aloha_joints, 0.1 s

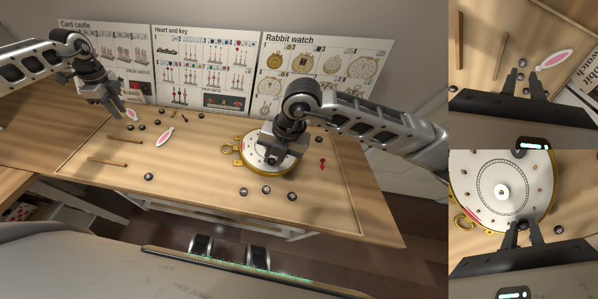R joints 69 32 -78 112 -106 98 93, 378 -86 62, 0 0 -100, -26 -96 0, 24. L joints 78 67 -79 78 -95 89 108, 469 457 90, 0 0 -100, 99 14 0, 26. Torso joints 355. Base. Head 10 53. Camera 113 13 439, 59 10 -80, 17 -98 0
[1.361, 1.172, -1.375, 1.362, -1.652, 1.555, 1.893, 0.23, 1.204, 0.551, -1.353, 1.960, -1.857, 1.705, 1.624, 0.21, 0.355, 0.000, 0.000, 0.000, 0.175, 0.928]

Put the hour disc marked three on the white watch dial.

[1.362, 1.172, -1.375, 1.362, -1.652, 1.555, 1.893, 0.23, 1.201, 0.553, -1.355, 1.960, -1.860, 1.702, 1.621, 0.00, 0.355, 0.000, 0.000, 0.000, 0.175, 0.927]
